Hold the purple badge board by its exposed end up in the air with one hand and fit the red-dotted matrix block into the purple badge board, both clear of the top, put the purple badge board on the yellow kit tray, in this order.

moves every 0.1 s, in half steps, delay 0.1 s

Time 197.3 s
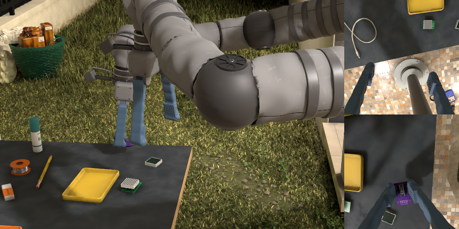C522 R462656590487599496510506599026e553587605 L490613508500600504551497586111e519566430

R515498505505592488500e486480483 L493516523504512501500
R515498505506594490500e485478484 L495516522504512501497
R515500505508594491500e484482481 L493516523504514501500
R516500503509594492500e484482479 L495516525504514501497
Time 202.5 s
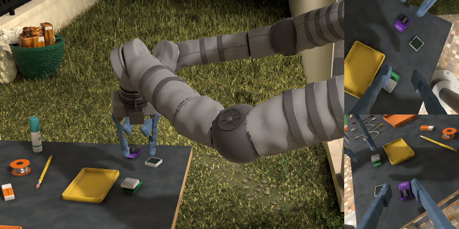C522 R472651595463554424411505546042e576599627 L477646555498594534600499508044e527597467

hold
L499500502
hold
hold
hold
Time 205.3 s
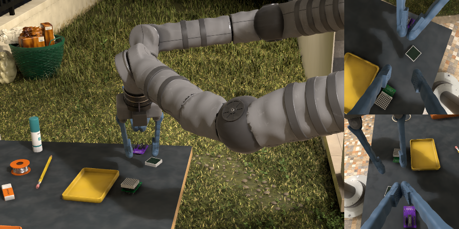C522 R476643580496574433400497503000e561584618 L478651564497594534600500508044e530596476

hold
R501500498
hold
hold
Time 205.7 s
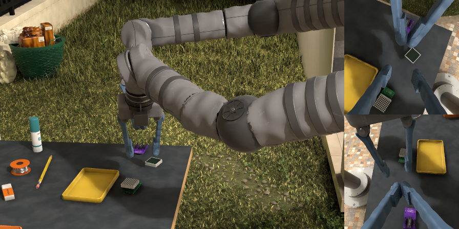C522 R477642580500576435400498498000e559583617 L478651565497594534600501508044e530597476

R498516524507508498540
R495534549514518496540
R494548569520526496540
R493554576521528497540
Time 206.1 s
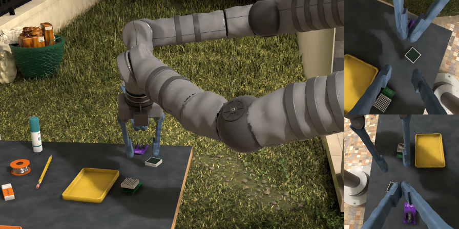C522 R476646586497580440400500505020e561583618 L478651565497594534600501508044e530597476

R493554576521528497522
R495552574521528497500
R496538554515522497500
hold
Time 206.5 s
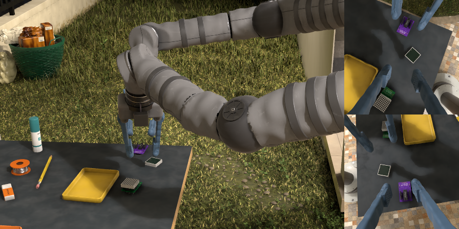C522 R475654597490586449402501520042e564585621 L478651565497594534600501508044e530597476

hold
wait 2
R500500500
R500508497
R500524494
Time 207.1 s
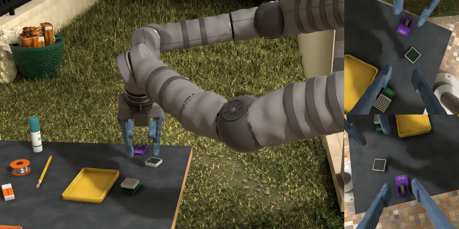C522 R475655598489587451403500523042e564585622 L478651565497594534600501508044e530597476

R498536490500500500497
R498540490
R498532493
R498520496
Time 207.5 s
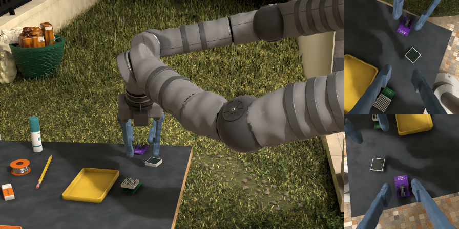C522 R475660597489587451403500523040e563588619 L478651565497594534600501508044e530597476

hold
hold
R500502500502500501461
hold
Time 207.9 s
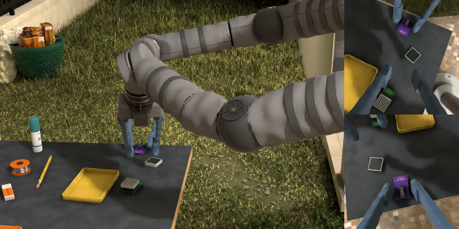C522 R475662597489587451403500523034e563588619 L478651565497594534600501508044e530597476

R500500500
R500500500500500500500
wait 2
R490484487500510500500
R482474474500522500500
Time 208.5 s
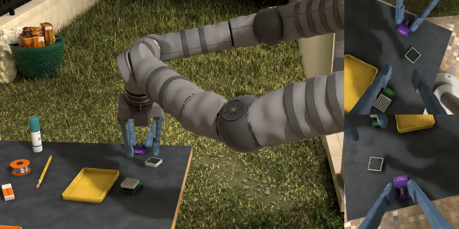C522 R475662597489587452403500523026e564588619 L478651565497594534600501508044e530597476

R474482462500534500500
R473502458500538500500
R479516469499528502500
R487518481499516502500
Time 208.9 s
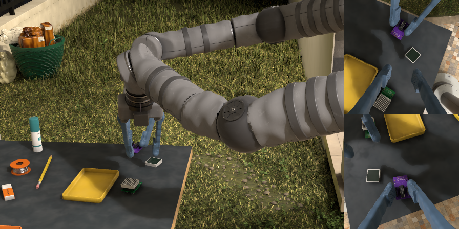C522 R471660591481587455408500539026e566590621 L478651565497594534600501508044e530597476

hold
R498506499500502500516
hold
hold
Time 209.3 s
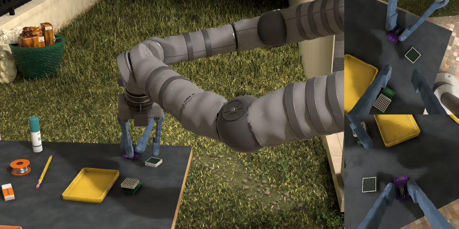C522 R470662590478587455410500543026e566591621 L478651565497594534600501508044e530597476

hold
R500500500496500502500
R502496501482500509500
R503492505466500516500
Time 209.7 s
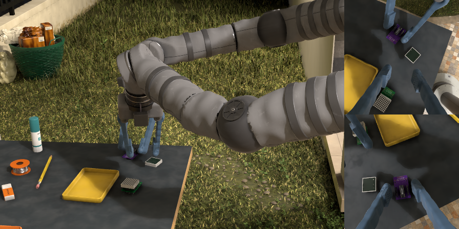C522 R470662590478586454410500543042e567592622 L478651565497594534600501508044e530597476

R505488510455500522500
R504486511448500527500
R504484511445502527500
R504484511447502526500
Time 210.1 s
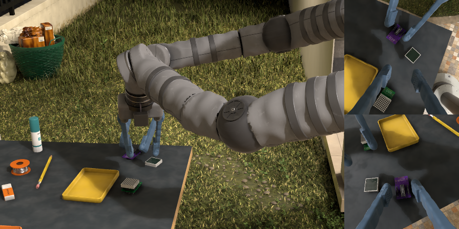C522 R470660591470570436410500543042e572598623 L478651565497594534600501508044e530597476

R504488508460502519500
R502494504478500513500
hold
hold
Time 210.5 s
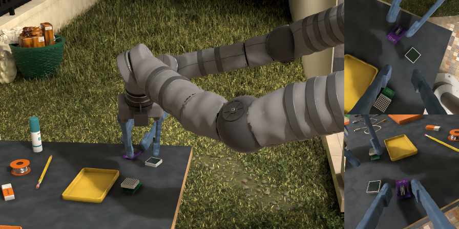C522 R471658592463552423410500543042e573602622 L478651565497594534600501508044e530597476

R500500500
R500500500
R500502500498500499497
R500508497
R498512496498498499496
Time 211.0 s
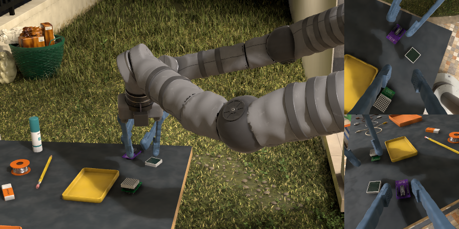C522 R471658592463551423410500543042e573602621 L478651565497594534600501508044e530597476

R498516496
R497514497
hold
hold
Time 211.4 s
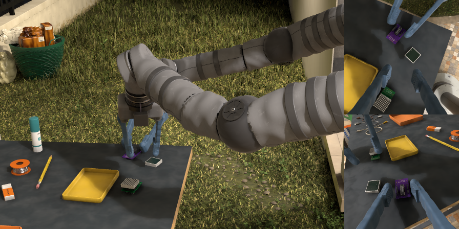C522 R471661591464551422409500542038e571603619 L478651565497594534600501508044e530597476

hold
R500500500501500498462
hold
hold
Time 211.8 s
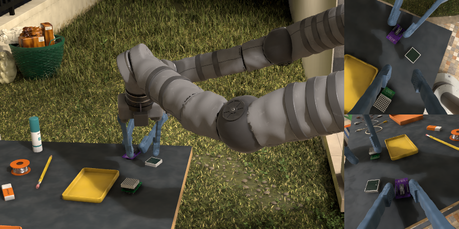C522 R471661591464551422409500542026e571602619 L478651565497594534600501508044e530597476

hold
hold
hold
R500486500
R500470500502500501500
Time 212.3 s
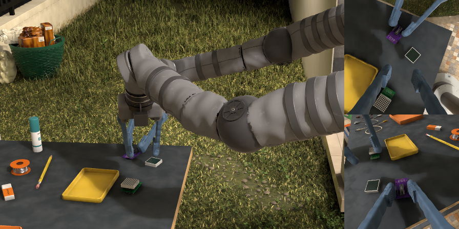C522 R471661591464552422409501542026e571602619 L478651565497594534600501508044e530597476

R502446494507494501500 L500502503
R509432484514484499500
R515428470527470496500
R523436457536456494500
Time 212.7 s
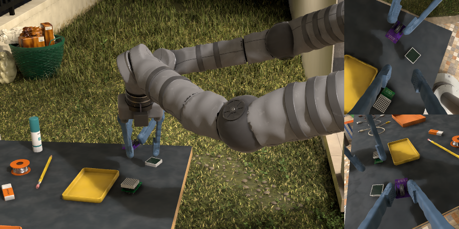C522 R471651589469557424407498536026e572598624 L478652565497594534600501508044e530596476

R527444450541444492500 L499500502
R528454448540440490500
R525462455533444489500 L500502503
R521470463525454489500
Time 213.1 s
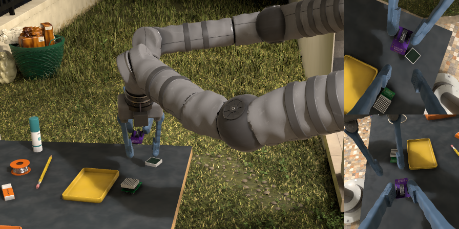C522 R476643581494573432400497506026e563585620 L478652566497594534600501508044e530596477

R514480478515468492500
hold
hold
hold
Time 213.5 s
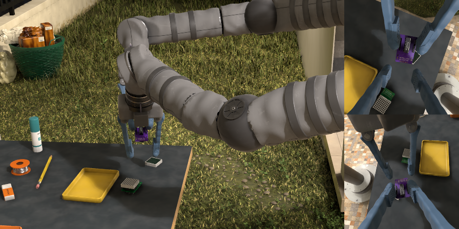C522 R477641579505578437400500492026e557580614 L478652566497594534600501508044e530596477

hold
hold
L500496513498500499497
L498490524498500499495
L497486537
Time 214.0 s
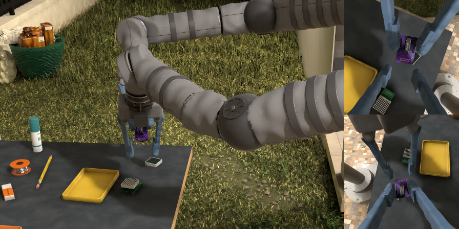C522 R477641578505578437400501492026e557580614 L478651567497594534600500508039e530595479

L498484540498500499500
L498484540
L497486537498500499500
L498490527
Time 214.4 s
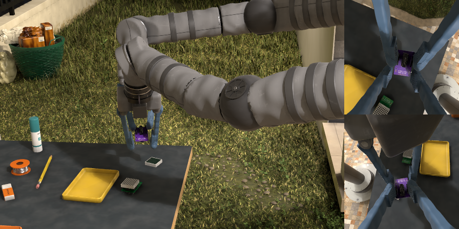C522 R477641579505578437400501492026e557580614 L478649573498594533600499507039e532589488

hold
hold
L499498502500500500461
hold
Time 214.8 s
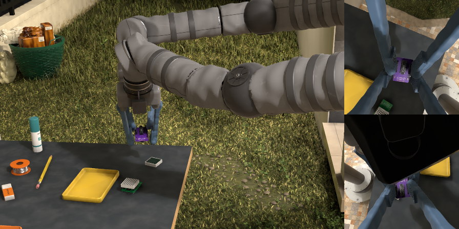C522 R477641578505577437400501492026e557580614 L478648575498594533600499507039e533587491

hold
hold
hold
hold
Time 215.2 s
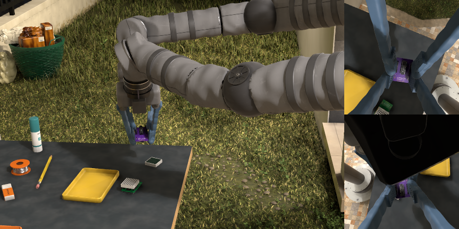C522 R477641579505577437400501492026e557580614 L478648575499594533600499507026e533586491

hold
hold
R500500500502500501516
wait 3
R500500500
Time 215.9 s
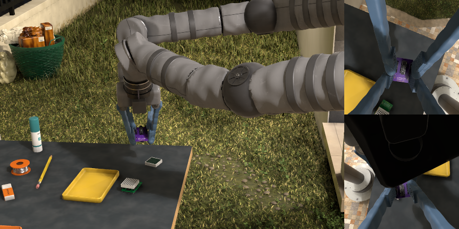C522 R477641578505578438400500492040e557580614 L478648575498594533600499507026e533586491

hold
R499494510
R498486530501502498500
R500488537510508495500 L499498489
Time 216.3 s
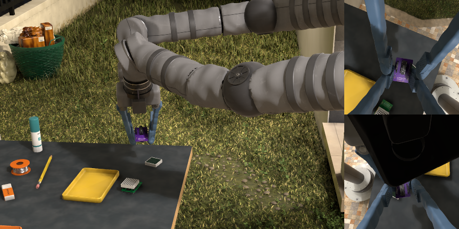C522 R477640580505578438400500492042e557580614 L478648575499594533600499507026e533586491

R504502527521516491500 L497494466
R508520506532522488500 L494486439511504499500
R509532492539526486500 L492472417528514498500
R510536488540530487500 L492462414548524496500
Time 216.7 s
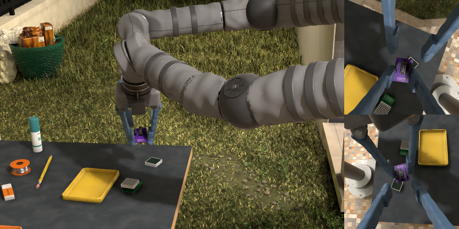C522 R478642583504586449400507503042e559578617 L477646568499593537600499506026e530593479

R510538485542532488500 L493454425565532498500
R511538483540532490500 L493448447577536502500
R511540481541532492500e498506496 L491446461584536506500
R511540478539532494500 L489444467589532510500
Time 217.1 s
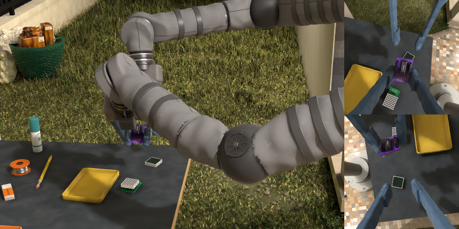C522 R480648580502595469403510522042e560578619 L476639558509573568599501487026e530607458

R513540479541534495500 L489444470591528514500
R511540478539534497500 L486444470592522518500
R511538478541534498500 L486446470594518519500
R510532482534528500500 L488450471587512519500
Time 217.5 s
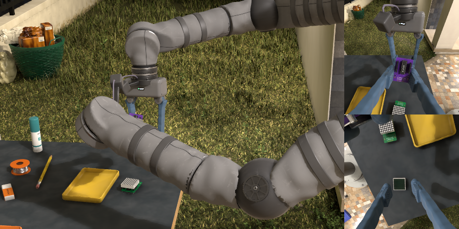C522 R482655577500600490409504542042e558579616 L475630553516534593595518476026e537617453

R506520490 L489458475575508517500
R503508497510510501500 L494468482555504513500
hold
hold
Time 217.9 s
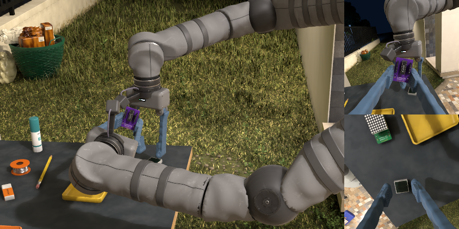C522 R483657575500600500413500549042e556579613 L473624550519502598593533482026e539620457

L498498499504500501500
hold
hold
R501518498
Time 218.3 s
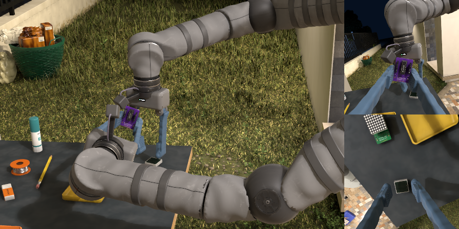C522 R483657575500600500413500550042e556579613 L473624550519500598592534483026e539620457

R503536500500498500497
R503546500
R503544500
R500528500
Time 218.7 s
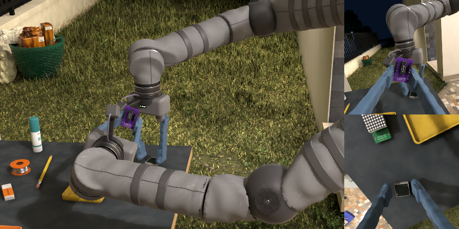C522 R483663575500600500413500549039e556582612 L473624550519500598592534483026e539620457

R500516500
hold
R502502501500500500461
hold
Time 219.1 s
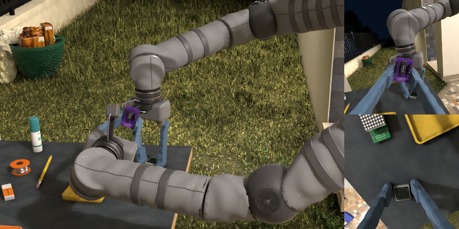C522 R483665575500600500413500549031e556583612 L473624550519500598592534483026e539620457

hold
hold
R500502500
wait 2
R500482500
R500462500497500500500
R498430499480492504500
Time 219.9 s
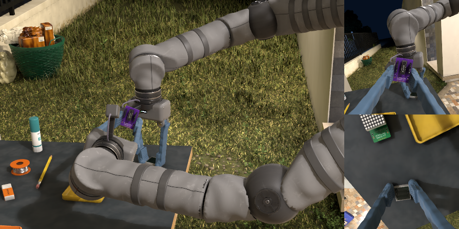C522 R483663575500600500413500549031e556582613 L473624550519500598592534482026e539620457

R501408496458482509500
R501398496439472516500
R502398494424468522500
R501400496417466529500
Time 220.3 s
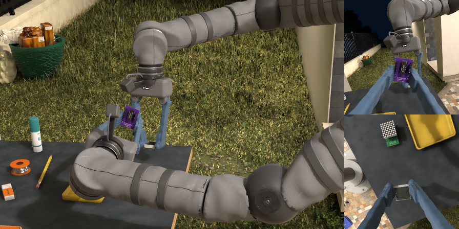C522 R483648575495596473407506537031e564580623 L473624550519500598592534483026e539620457

R501400496413466534500
R501398498414468540500e566552543
R501396498413470544500
R502396501414474548500
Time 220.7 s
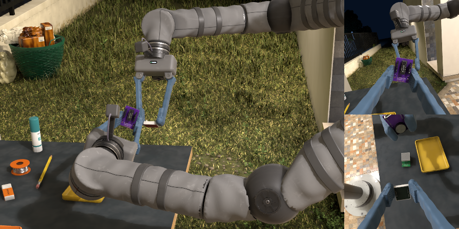C522 R484632574488572432402500517031e574586631 L473624550518500598592534483026e539620457

R502396501415478551500
R502396504416484552500
R502398504416488552500 L502500507
R502410504426492547500 L507502538
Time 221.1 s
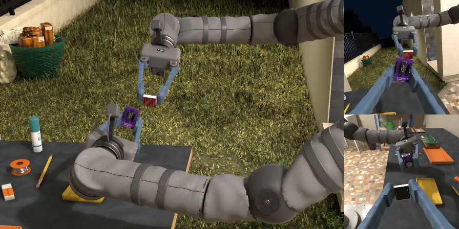C522 R484616574483530406403479511031e579595631 L473624550518500598592534483026e539620457

R502428504439496540500 L513504574
R502454504460498526500 L518504605
L519504616
L519504616
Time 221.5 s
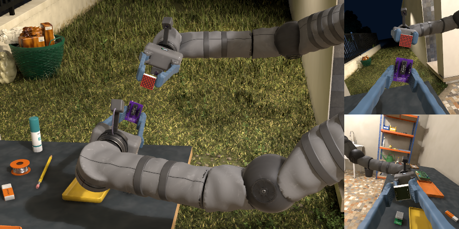C522 R484606575482501402407466517031e579602628 L476624564519500598592534482026e539617466

L520502612
L519494601
R500500500 L520490585
L515490557
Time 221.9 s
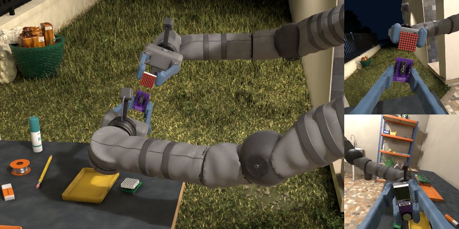C522 R484606575482500402408466517031e579602627 L479624580519500598592534482026e539612477

hold
L502498513
hold
hold
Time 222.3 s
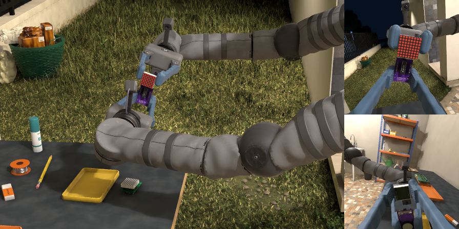C522 R484606575482500402408466517031e579602627 L480623584519500598592534483026e540611480

hold
L504486498
L508474496
L512464495
L515460495
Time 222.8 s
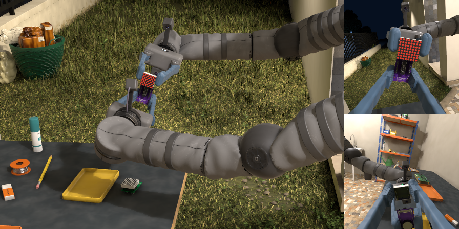C522 R484606575482500402408466517031e579602627 L480621584518501598592534483026e541613478

L515458495e509526477
L514460496e505520478
L511472496
L506484500503500500500
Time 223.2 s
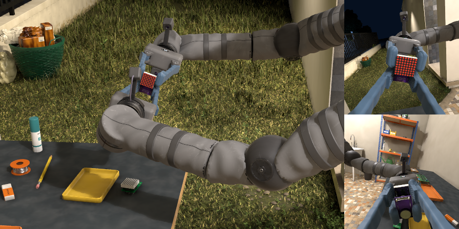C522 R484606575482500402408466517031e579602627 L483615583518501598592534483026e542616475

hold
hold
hold
L500500497
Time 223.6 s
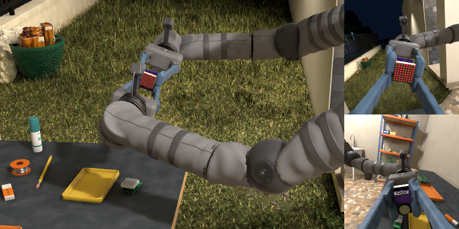C522 R484606575482500402408466517031e579602627 L483613583518499598593534483026e542617475

hold
L500500494
L500500494
L499500492
L499500489
